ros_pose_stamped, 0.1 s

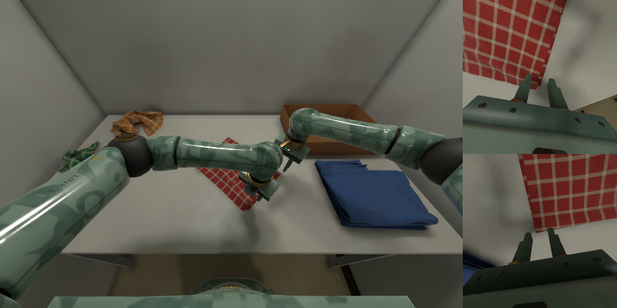R 520 -197 63, -4 11 -99, 67 74 5, 32. L 398 -81 65, 9 -2 -100, -67 -74 -5, 33. Base. Head 0 49. Camera 151 0 552, 66 0 -75, 0 -100 0
right_pose: {position: {x: 0.5204, y: -0.1968, z: 0.0625}, orientation: {x: -0.357, y: -0.932, z: -0.044, w: 0.038}}
right_gripper: {position: 0.0319}
left_pose: {position: {x: 0.3985, y: -0.0806, z: 0.0653}, orientation: {x: -0.932, y: 0.360, z: -0.047, w: 0.006}}
left_gripper: {position: 0.0328}
base: {forward: 0.0000, left: 0.0000, turn_left: 0.000}
head: {pan: -0.001, tilt: 0.850}

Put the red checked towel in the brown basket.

right_pose: {position: {x: 0.5158, y: -0.1968, z: 0.0500}, orientation: {x: -0.357, y: -0.932, z: -0.041, w: 0.035}}
right_gripper: {position: 0.0289}
left_pose: {position: {x: 0.4011, y: -0.0828, z: 0.0529}, orientation: {x: -0.932, y: 0.360, z: -0.043, w: 0.005}}
